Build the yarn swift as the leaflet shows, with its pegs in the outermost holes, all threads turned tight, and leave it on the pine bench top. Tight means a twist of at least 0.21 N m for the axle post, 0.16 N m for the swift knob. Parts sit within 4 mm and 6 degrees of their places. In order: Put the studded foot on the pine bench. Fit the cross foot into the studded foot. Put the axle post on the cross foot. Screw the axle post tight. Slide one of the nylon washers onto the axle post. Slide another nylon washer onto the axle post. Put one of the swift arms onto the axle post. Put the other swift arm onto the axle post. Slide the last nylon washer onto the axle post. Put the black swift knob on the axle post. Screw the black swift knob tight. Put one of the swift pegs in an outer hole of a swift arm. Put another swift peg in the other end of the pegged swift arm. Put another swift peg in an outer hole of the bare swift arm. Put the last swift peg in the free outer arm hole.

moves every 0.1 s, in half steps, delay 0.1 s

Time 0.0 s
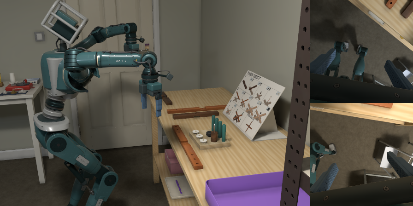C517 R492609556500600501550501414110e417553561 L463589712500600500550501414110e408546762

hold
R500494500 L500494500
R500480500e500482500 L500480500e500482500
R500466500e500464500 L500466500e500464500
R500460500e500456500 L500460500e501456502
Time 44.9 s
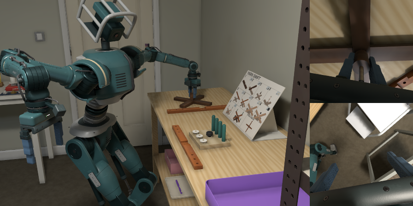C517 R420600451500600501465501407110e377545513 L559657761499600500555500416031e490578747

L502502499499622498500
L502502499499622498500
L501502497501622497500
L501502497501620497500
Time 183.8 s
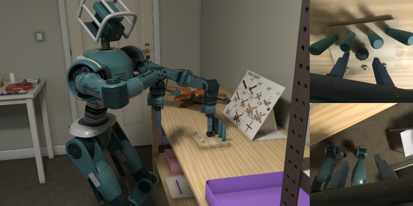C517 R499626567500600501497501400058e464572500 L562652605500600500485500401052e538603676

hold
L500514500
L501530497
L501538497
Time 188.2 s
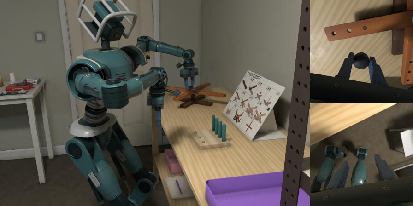C517 R499626567500600501497501400058e464572500 L551632726503600501582497557033e479561749

L515488623499438503500
L515492623497438504500
L514498617498440501500
L510518579498460501500
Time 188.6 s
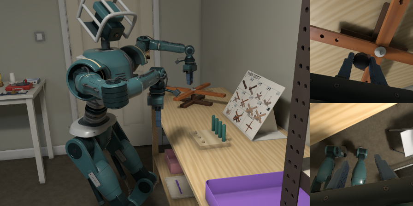C517 R499626567500600501497501400058e464572500 L554629752501600501549499587033e479561749

L505536540500482500500
L503532510
hold
hold
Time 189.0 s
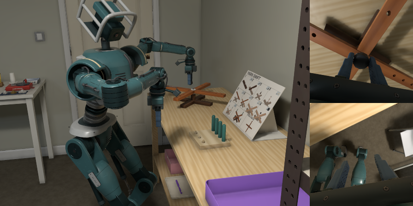C517 R499626567500600501497501400058e464572500 L555634764500600500532500595033e483564748

hold
L502500499
hold
L505500497
L513504495
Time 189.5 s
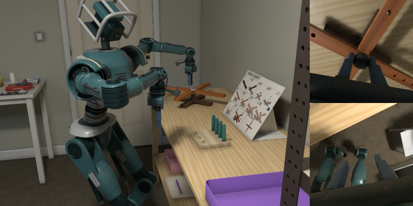C517 R499626567500600501497501400058e464572500 L555634763501600500532500595033e483564748

L520508494
L521510493
L518508495
L512508496
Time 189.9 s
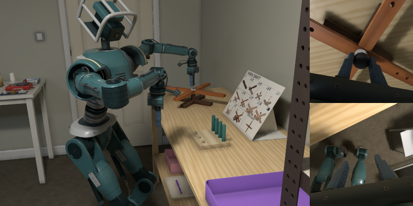C517 R499626567500600501497501400058e464572500 L559636762501600500532500595033e486566748

L505506497
L502504499
hold
hold
hold
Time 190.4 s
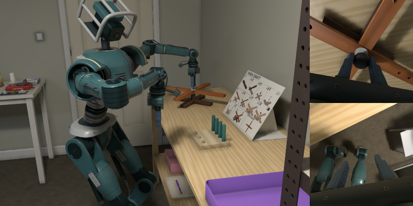C517 R499626567500600501497501400058e464572500 L560637762501600500532500595033e487567748

L500502500
L500506500
L500508500
L500508500
L500508500
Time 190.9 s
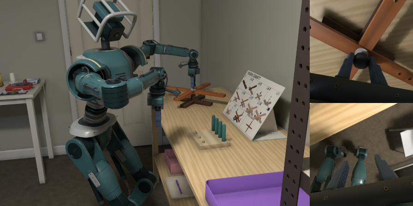C517 R499626567500600501497501400058e464572500 L560638762501600500532500595033e487568748

L500510500
L500512500
L500510500
L500506500
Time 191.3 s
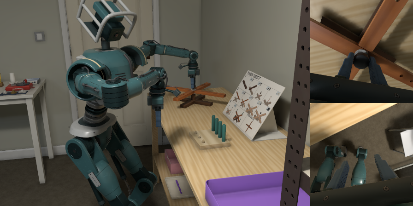C517 R499626567500600501497501400058e464572500 L560640762501600500532500595033e488568748

hold
hold
L500506500501548502500
L500506500501594502500
L500506500503618501500
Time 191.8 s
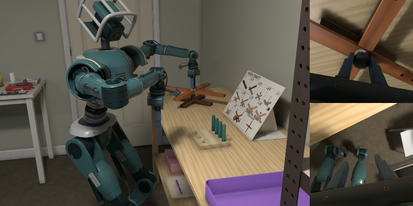C517 R499626567500600501497501400058e464572500 L560640762500600500543500590033e488568748

L500504500503622501500
L502504499503622501500
L502504499500618500500
L500504500500590500500
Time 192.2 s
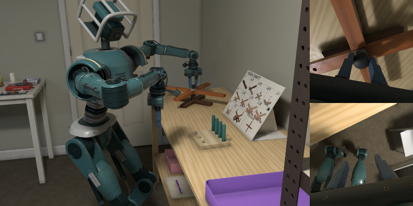C517 R499626567500600501497501400058e464572500 L560640762500600500596500528033e488568747

L500504500500562500500
L499504498500546500500
L499504498500542500500
L499504498500540500500
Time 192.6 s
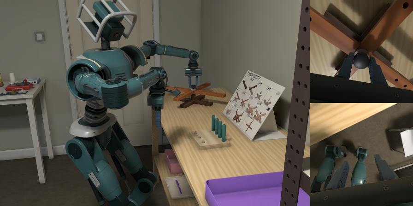C517 R499626567500600501497501400058e464572500 L560640762500600500598500478033e488568747

L500504500500546500500
L500504500500574500500
L499504498502602499500
L499504498502616499500
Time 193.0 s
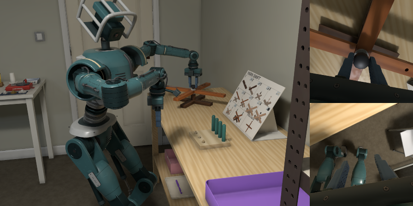C517 R499626567500600501497501400058e464572500 L561640762500600499583500444033e488569747

L499504498500620500500
L499504498501622502500
L499504498503622501500e501508502
L497504499503622501500
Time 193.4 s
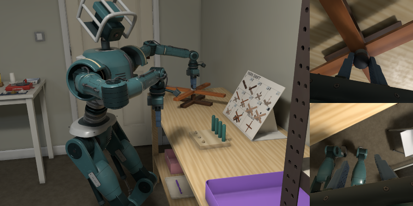C517 R499626567500600501497501400058e464572500 L561640762500600499514499401033e488569747

L498504501503624501500
L498504501503622501500
L498504501503620501500
L498504501503622501500
